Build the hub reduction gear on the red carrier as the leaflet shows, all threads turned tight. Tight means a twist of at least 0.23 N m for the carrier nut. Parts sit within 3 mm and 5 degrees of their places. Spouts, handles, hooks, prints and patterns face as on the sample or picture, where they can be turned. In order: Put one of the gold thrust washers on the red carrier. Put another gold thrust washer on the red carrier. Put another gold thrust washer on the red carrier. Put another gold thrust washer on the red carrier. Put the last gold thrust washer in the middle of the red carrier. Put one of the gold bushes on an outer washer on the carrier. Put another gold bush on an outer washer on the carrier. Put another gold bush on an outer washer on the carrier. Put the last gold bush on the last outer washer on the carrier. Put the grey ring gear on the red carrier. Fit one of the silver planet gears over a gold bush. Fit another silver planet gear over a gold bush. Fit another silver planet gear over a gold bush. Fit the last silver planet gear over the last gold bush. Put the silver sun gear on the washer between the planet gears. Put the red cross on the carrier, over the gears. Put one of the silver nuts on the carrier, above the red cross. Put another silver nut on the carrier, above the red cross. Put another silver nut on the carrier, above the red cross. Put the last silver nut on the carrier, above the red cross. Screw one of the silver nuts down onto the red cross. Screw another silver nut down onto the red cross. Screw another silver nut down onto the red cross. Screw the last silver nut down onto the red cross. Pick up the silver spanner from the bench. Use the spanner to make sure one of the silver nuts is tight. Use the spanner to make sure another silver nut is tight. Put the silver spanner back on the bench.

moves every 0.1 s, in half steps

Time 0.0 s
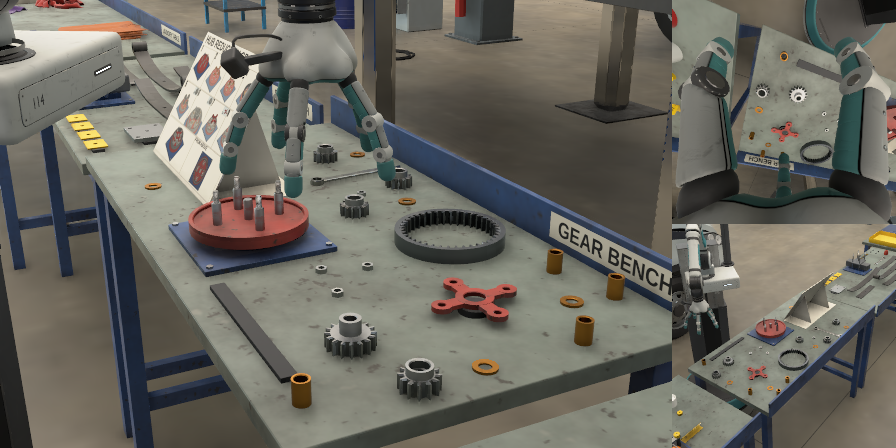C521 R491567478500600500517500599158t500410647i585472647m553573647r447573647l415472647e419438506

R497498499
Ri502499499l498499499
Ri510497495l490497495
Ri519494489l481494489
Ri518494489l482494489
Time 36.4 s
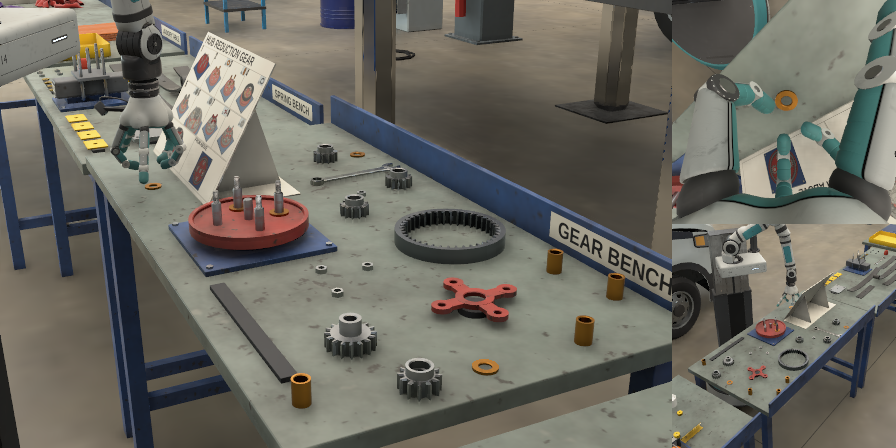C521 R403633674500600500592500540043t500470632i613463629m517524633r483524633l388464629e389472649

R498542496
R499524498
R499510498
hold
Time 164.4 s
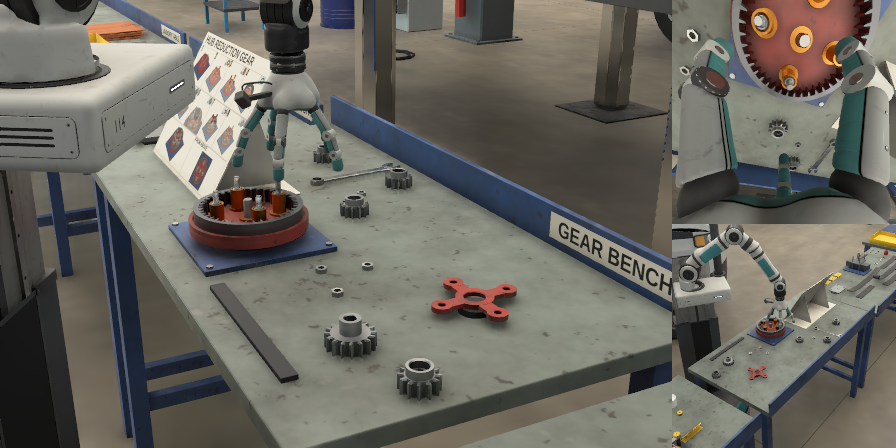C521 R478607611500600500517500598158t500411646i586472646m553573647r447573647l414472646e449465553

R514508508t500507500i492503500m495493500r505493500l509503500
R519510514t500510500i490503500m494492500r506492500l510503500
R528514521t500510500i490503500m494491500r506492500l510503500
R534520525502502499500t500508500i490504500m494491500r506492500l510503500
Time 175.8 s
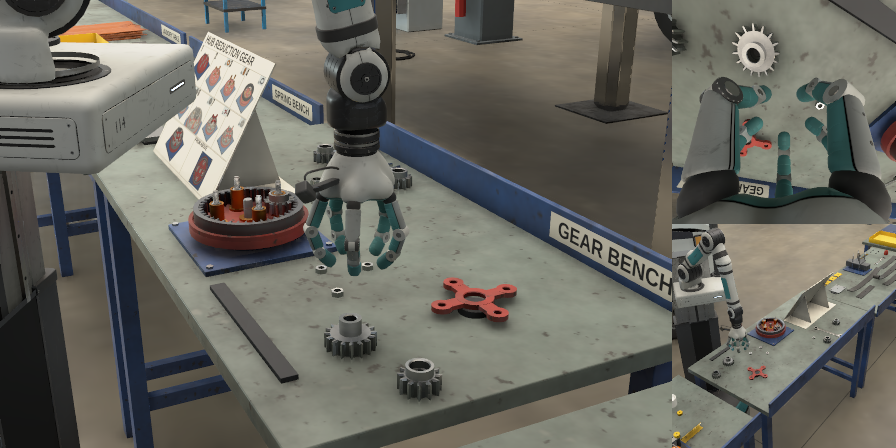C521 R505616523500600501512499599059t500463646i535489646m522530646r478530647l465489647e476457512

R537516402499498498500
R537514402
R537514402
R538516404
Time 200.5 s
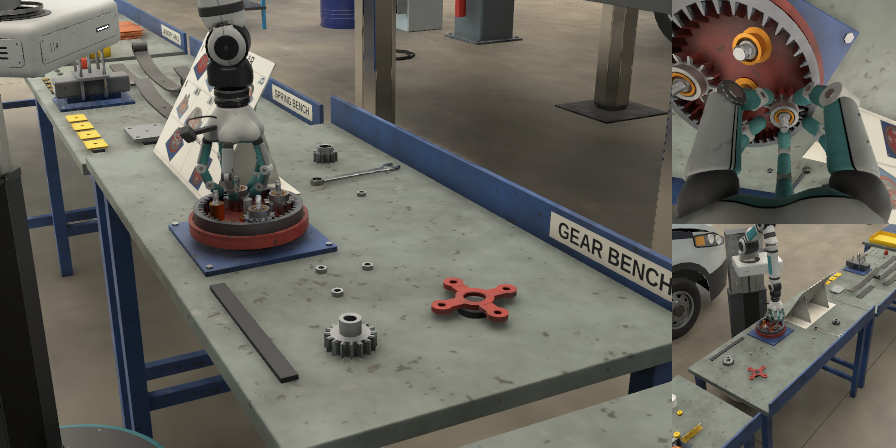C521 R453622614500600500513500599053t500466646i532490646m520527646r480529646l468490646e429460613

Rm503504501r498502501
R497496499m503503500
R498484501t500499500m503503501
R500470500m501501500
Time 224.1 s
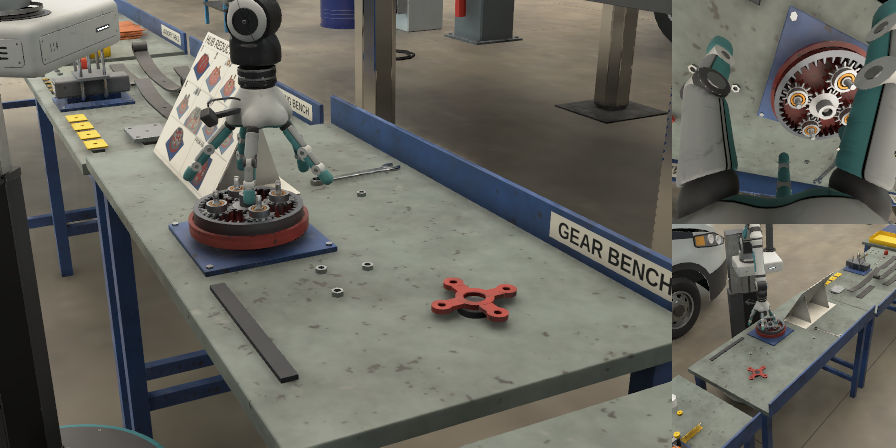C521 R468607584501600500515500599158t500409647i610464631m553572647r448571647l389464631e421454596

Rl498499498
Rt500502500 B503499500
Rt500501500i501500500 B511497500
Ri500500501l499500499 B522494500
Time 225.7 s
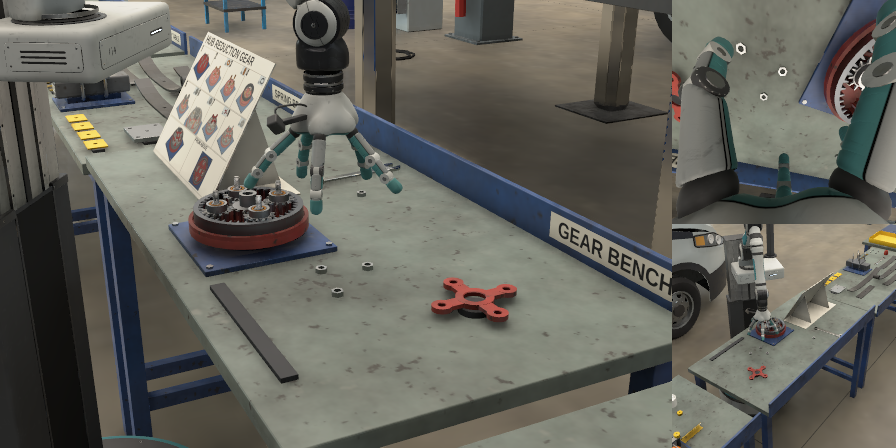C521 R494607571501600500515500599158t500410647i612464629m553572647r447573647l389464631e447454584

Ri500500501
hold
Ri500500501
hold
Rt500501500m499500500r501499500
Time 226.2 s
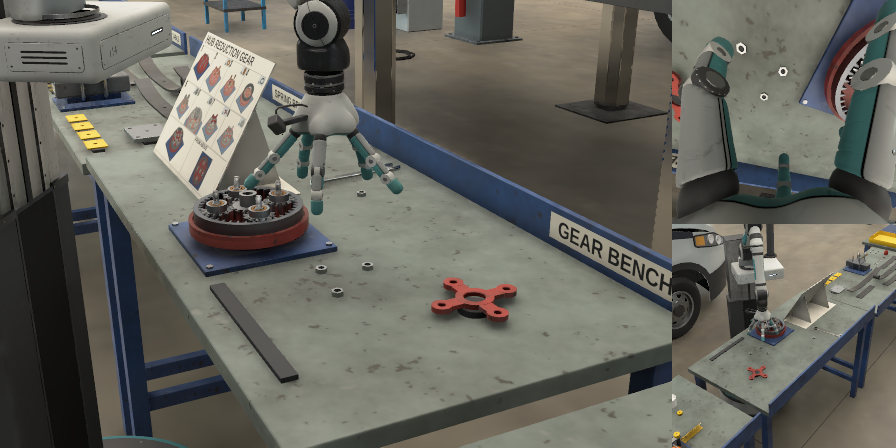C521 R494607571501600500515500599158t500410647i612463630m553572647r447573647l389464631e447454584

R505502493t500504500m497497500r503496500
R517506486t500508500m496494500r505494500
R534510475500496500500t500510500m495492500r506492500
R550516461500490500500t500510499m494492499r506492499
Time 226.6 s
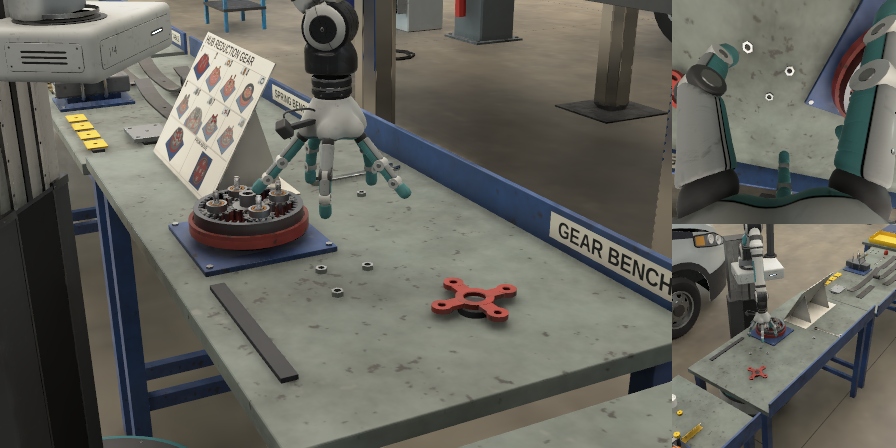C521 R496608569500600500515500599152t500416647i612464630m549568647r451568647l389464631e450457582

R563522452500482500500t500508499m494492499r506492499
R574524443500476500500t500507500m494492500r506492500
R579526441500472500500t500506500m494492500r506491500
R579526441499470498500t500506500m494491500r506491500
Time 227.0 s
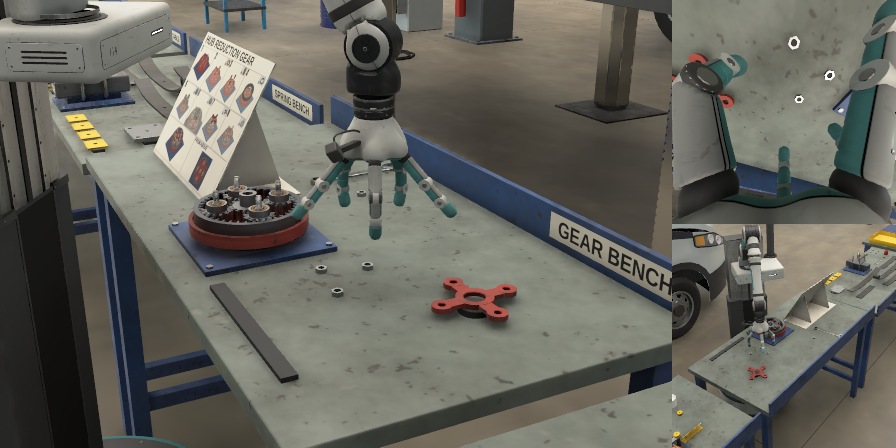C521 R513614557500600500497500600126t500428646i611464630m541557647r459556647l389464631e458468576

R579526441499468498500t500507500m497496500r503496500
R580526442499468498500t500507500m497496500r502497500
R582526441499470498500t500498500m499499500r501498500
R579526441500470500500t500502501i499500500m495494500r505494500l501500500
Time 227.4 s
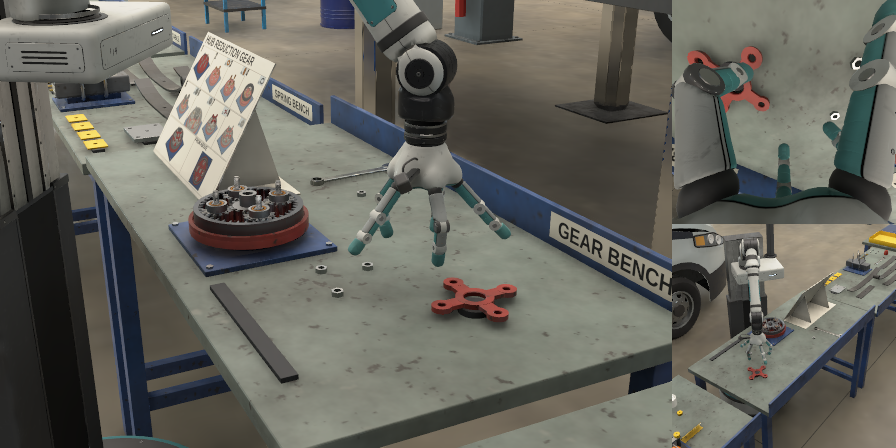C521 R529619546500600500477500597112t500435646i611464630m538551647r462552647l389464631e465484570

R576528442500472500500t500499500i501500499m499499500r501499500l499499498
R571530447499476498500t500504500l498499498
R561530457498482496500t500504500i504499496
R546530468499490498500
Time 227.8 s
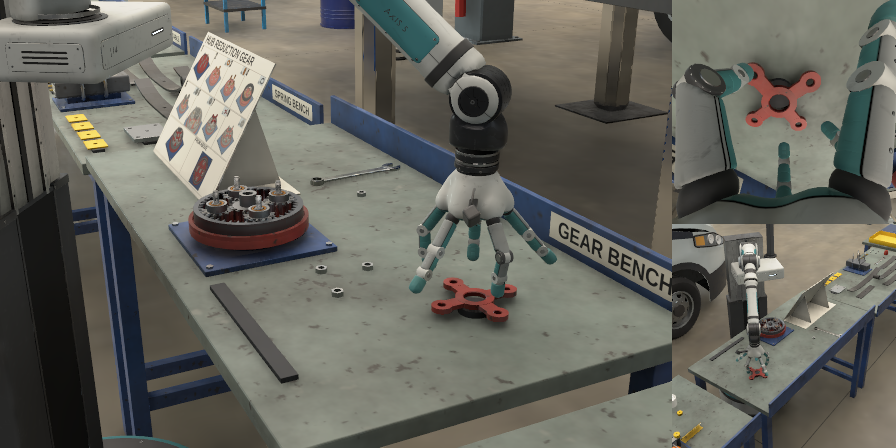C521 R545626534499600500458499591109t500435647i610464632m536549647r464549647l391464632e470505565

R530526479499496498500t500502500
R512520489i502499498
R504510495
hold
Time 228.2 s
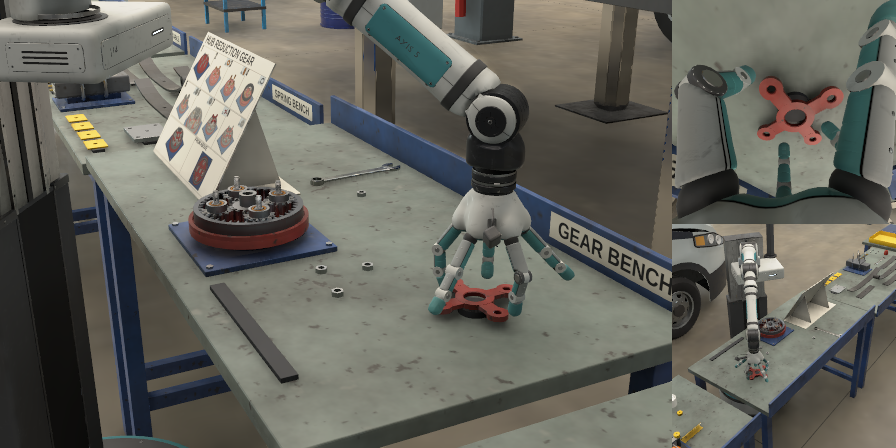C521 R550632530499600500455500589107t500438647i610464632m536550647r464550647l388463630e471516564

Ri504499496
hold
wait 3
R496496502
hold
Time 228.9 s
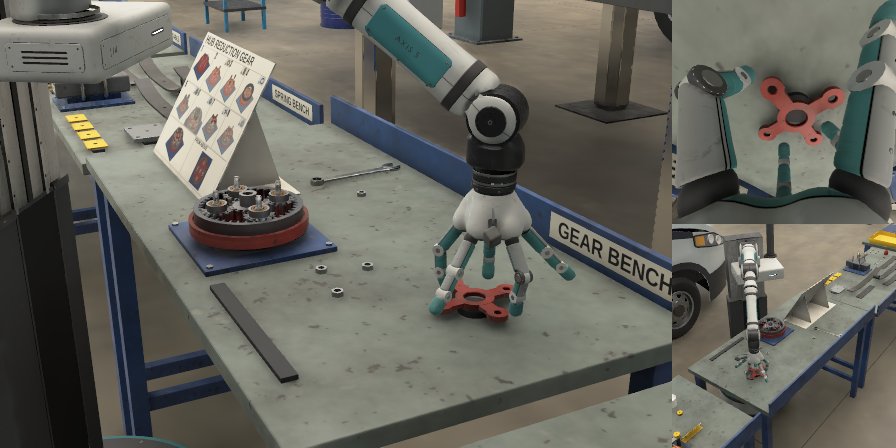C521 R550632530500600500455500589107t500438647i610464632m536550647r464550647l388463630e471515564

hold
hold
R495514498t500502500i503499497m499498500r501498500
R489528497502500499500t500505500m497495500r503495500
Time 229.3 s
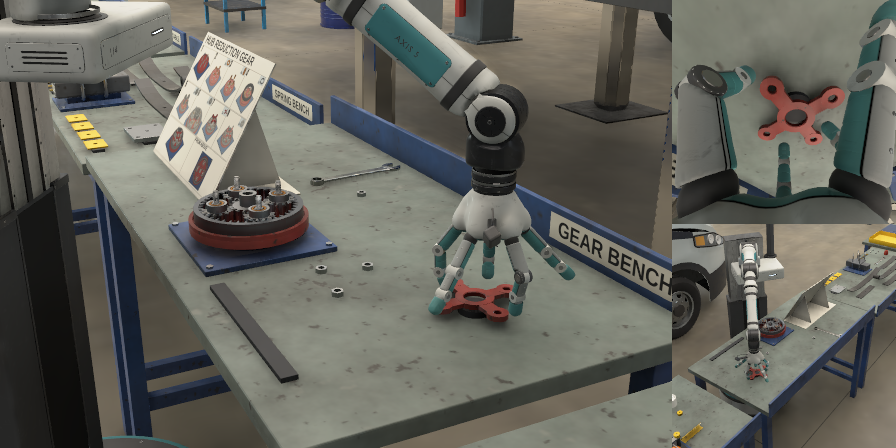C521 R550632530500600500455500589107t500438647i610464632m536550647r464550647l388463630e471516564

R490524499t500509500m495493500r505492500
R495510498t500511500i502499498m493491500r507491500
Rt500511500m493490500r507491500
Rt500501500m499499500r501499500
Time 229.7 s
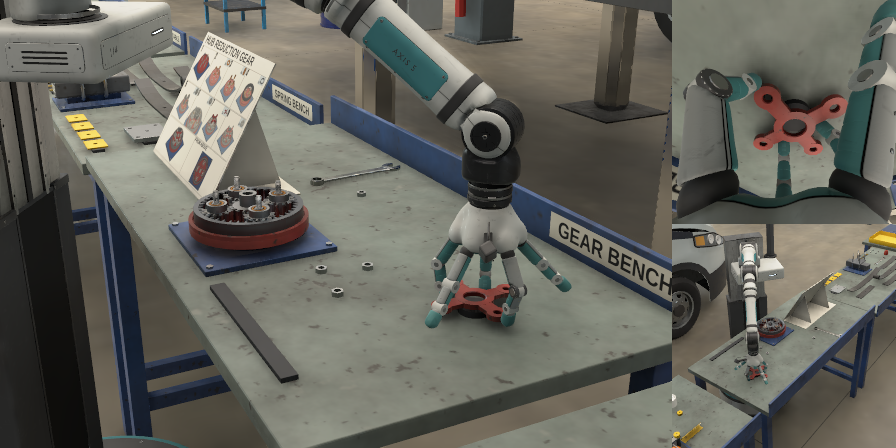C521 R549636529500600500455500589088t500447647i611464631m530542647r470542647l388463630e470518564

Rt500508498i501500499m497495499r503495499l501500500
Rt500518496i498501502m492488497r508488497l503501503
Rt500525493i494502505m488483495r512483495l506502505
R496498502i493502506m489483495l506502505
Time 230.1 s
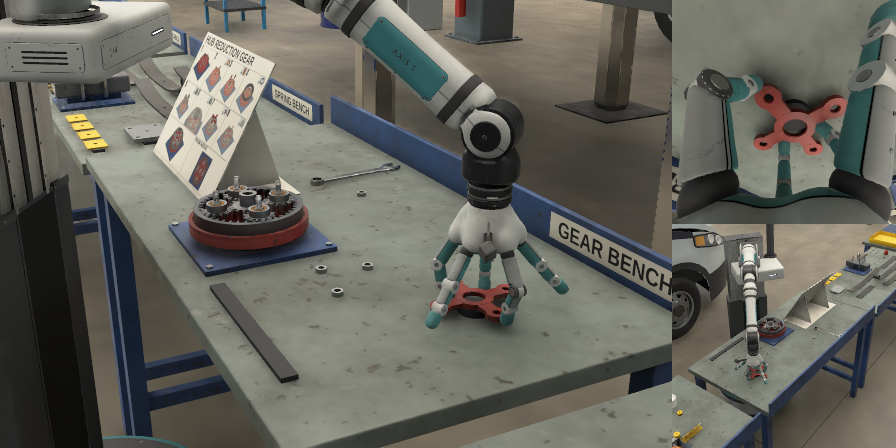C521 R549636529500600500455500589086t500449646i610465632m529542647r471541646l391464633e470518564

R495492507t500525493i493502505m488480495r512481495l506502505
R492484514i494502505l506502505
R487472526l505502504
R480460538t500525493i495502504m488480494l503501502
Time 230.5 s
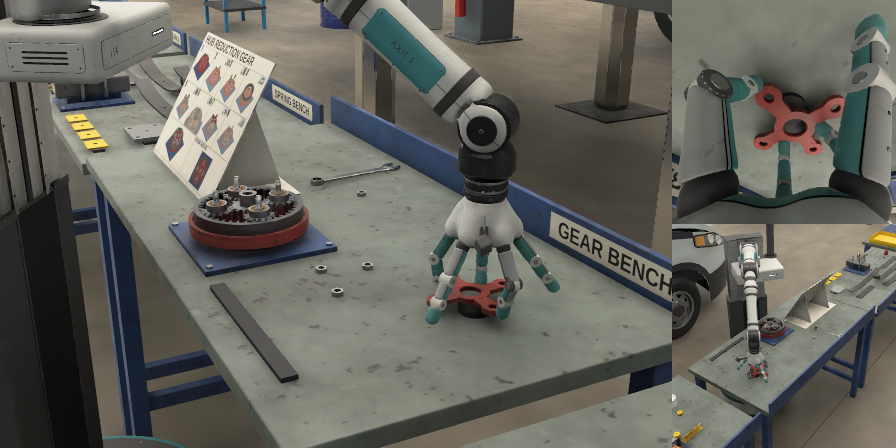C521 R548634532500600500455500589085t500449646i601467639m529542647r471540646l399467639e471512565

R475446550i497501502
R471440555500500500500i499500500
R472446549
R477458542i499500500m489479494
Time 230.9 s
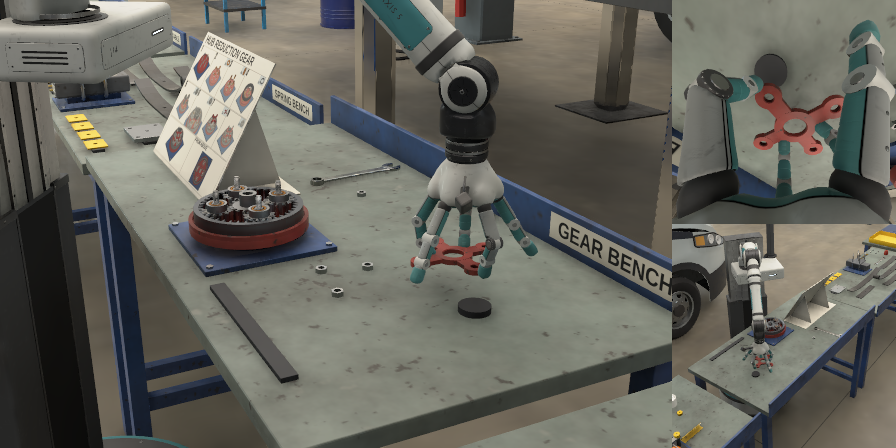C521 R543623543501600500455501589085t500449646i598468641m529542647r471540646l403468642e469494570

R485470527i496501502
R491480516i494502503
hold
R496494502i495502503r511481495
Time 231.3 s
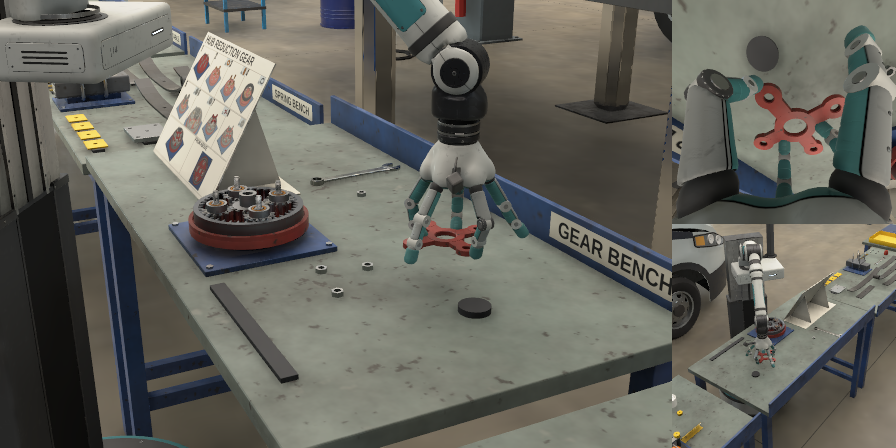C521 R541620548500600500455500589085t500449646i593469643m529541647r472540646l403468642e468489572

R497496499
hold
hold
B492502500
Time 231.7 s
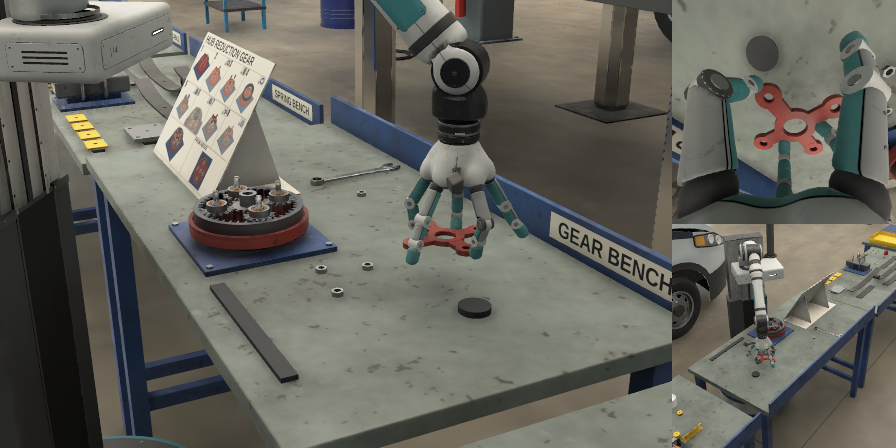C521 R541620548500600500455500589084t500449646i590471645m529541647r472540647l403468642e468489572

B478505500
B463508500
B452511500
B445512500
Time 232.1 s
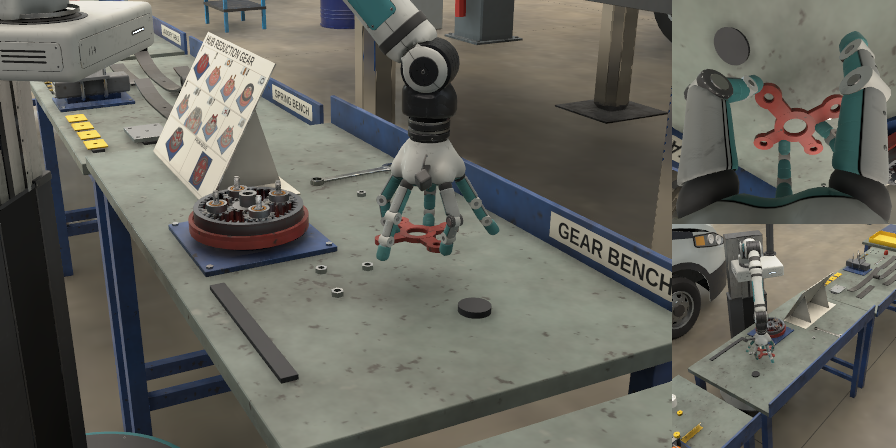C521 R528619553500600500455500589084t500449646i590471645m529541647r472540647l403468642e455488578

Rm490479494r510481494 B443512500
B447512500
B455510500
B467507500
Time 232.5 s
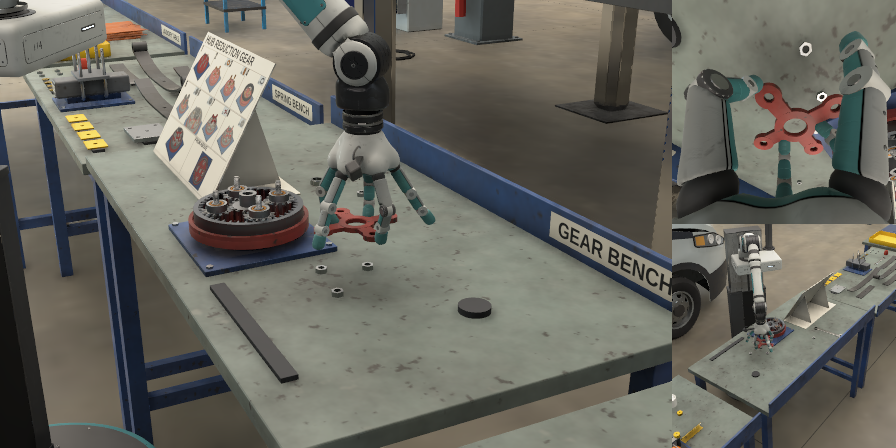C521 R506619562500600500455500589084t500449646i590471645m530541647r472540647l403468642e433489587

B483504500
hold
hold
hold
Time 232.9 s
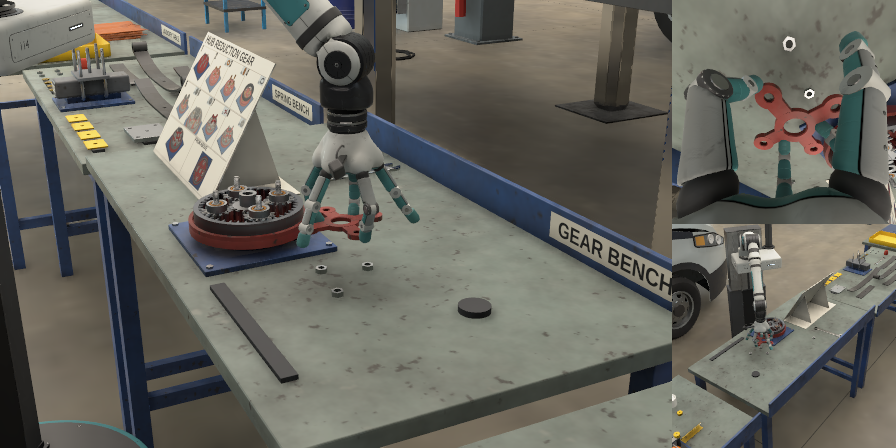C521 R502620564500600500455500589084t500449646i590471645m530541647r472540647l403468642e430489589

hold
hold
Rm490479494r509480494
hold
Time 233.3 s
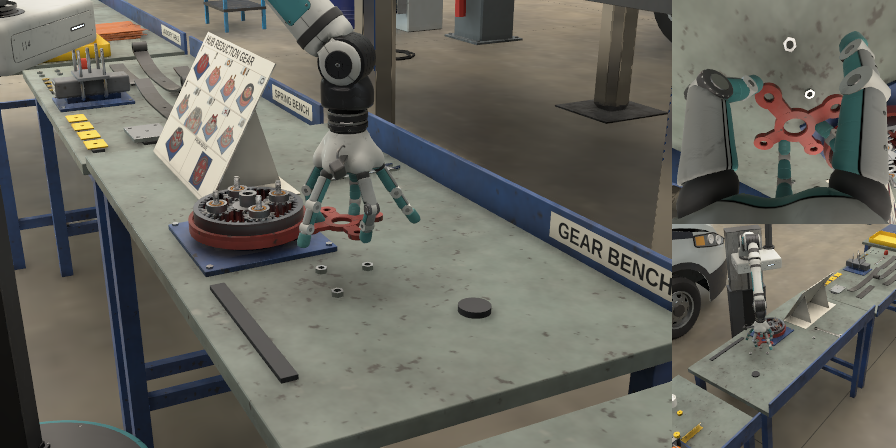C521 R502619564500600500455500589084t500449646i590471645m530541647r472540647l403468642e429489588

hold
hold
hold
R495480503
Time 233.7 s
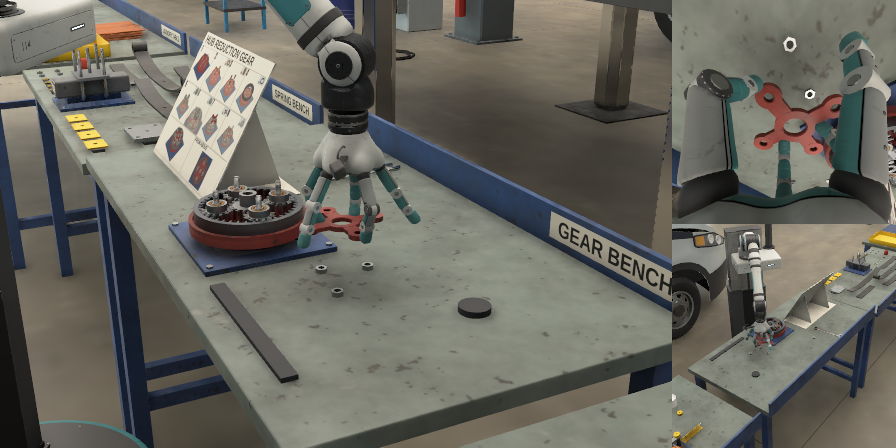C521 R502619564500600500455500589084t500449646i590471645m530541647r472540647l403468642e429489588

R488464507
R470452521
R450452537
R431460554500502500500
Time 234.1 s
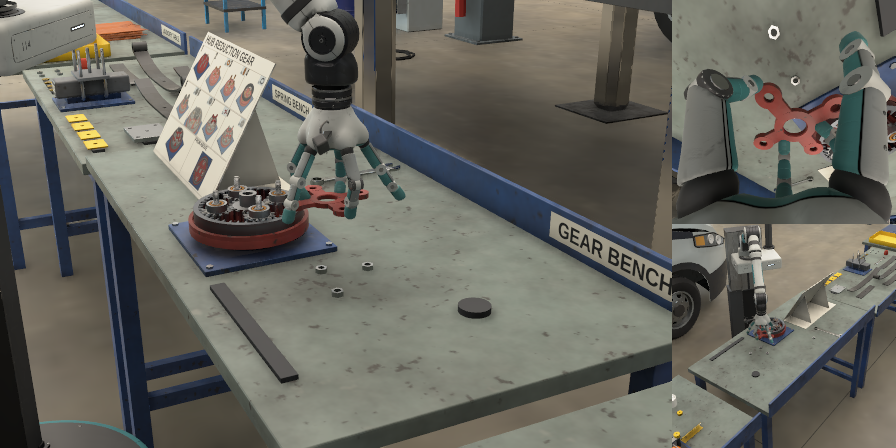C521 R495611570501600500455501590084t500449646i590471645m530541647r472540646l403468642e425478591

R418474563
R413484566501502502500
R413490566
R413492566501502502500m491478494r508480494
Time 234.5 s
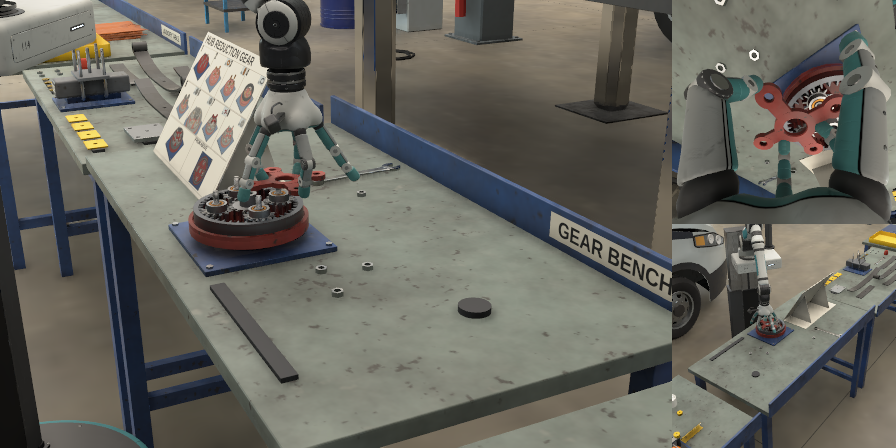C521 R477608584501600499457501590084t500449646i590471645m530541647r472540646l403468642e418464598

R415496565
R428504556503502501500
R442512543
R463514525
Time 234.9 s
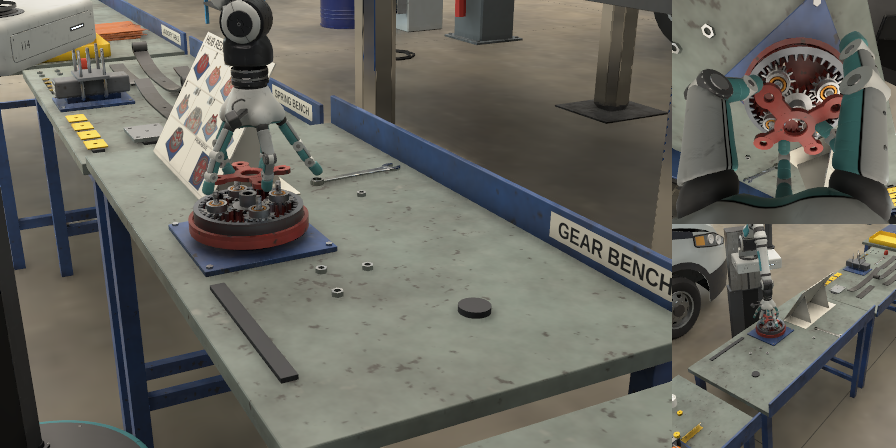C521 R463610596501600500458500591084t500449646i590471645m530541647r472540646l403468642e414458604

R481514511
R492508502
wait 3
R499496498
hold
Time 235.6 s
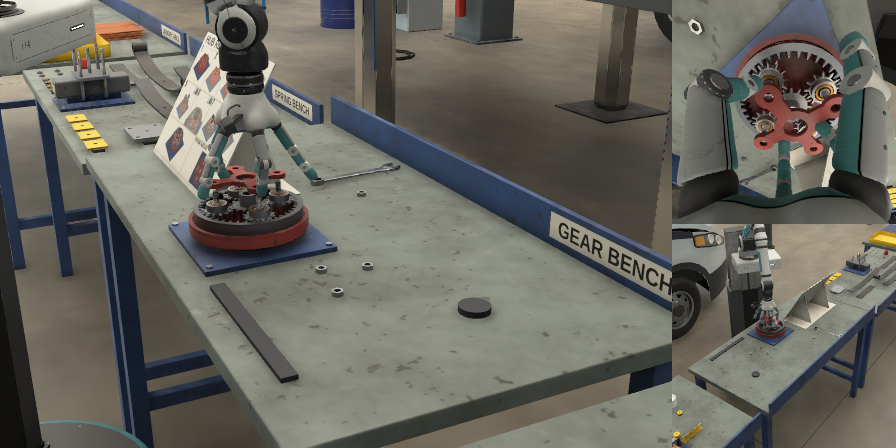C521 R461612597500600500458500591084t500449646i590471645m530541647r472540646l403468642e415459604

R501500497500498500500
R501506497
R501510497500498500500
R499510498
